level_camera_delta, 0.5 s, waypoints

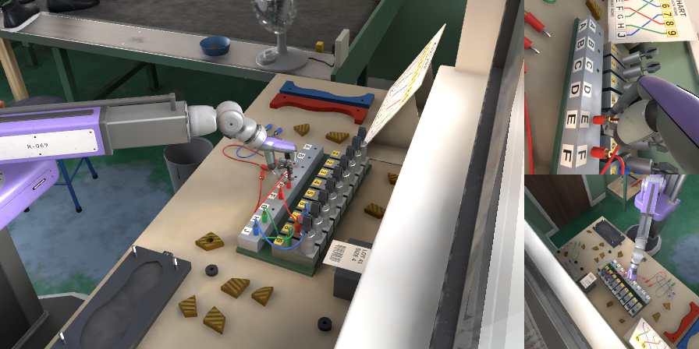R 26 883 1127, 22 90 -36, 87 -1 50, 0, tips 14 42 121, 16 60 122, 6 35 77, -8 28 64, -17 31 57. Base. Camera 962, -3 61 79, 100 4 0

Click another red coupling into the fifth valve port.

R501501500500500502500t503503497i501493498m500499500r500501504l501499505 B500500500
